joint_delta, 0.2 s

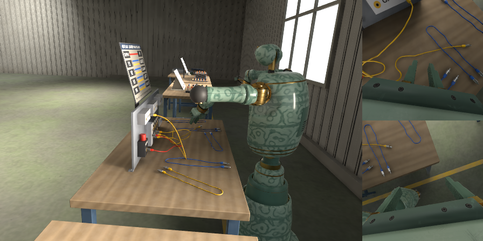R joints 8 99 5 138 111 -78 50, 387 -324 1068, 38 15 -91, 38 -93 1, 110. L joints 100 51 -109 128 66 -70 91, 484 164 968, 55 -19 -82, -33 -94 0, 28. Torso joints 333. Base. Camera -351 1580 1429, 53 -81 -27, -83 -56 4

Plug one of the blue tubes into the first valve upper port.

R504500499500503498500500 L499461495504486543445500 T499 B500500500
